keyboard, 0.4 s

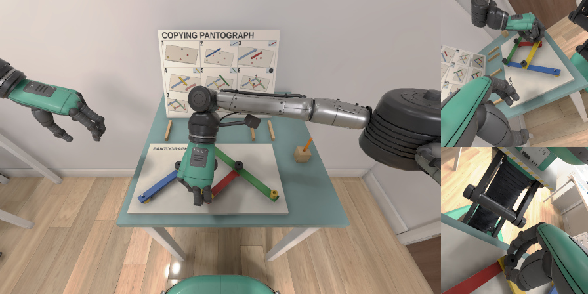R -34 412 202, 0 100 -1, -17 -1 -99, 16, tips 14 31 123, 24 62 125, 6 63 125, -10 43 56, -22 42 51. L -333 310 297, 0 100 -1, -99 0 -16, 50, tips 15 -14 124, 24 -80 125, 6 -80 126, -10 -40 66, -21 -39 59. Base. Head 0 40. Camera 474, 0 77 64, 100 0 0

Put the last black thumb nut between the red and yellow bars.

R> d1 f2 e7 x15 L> x1
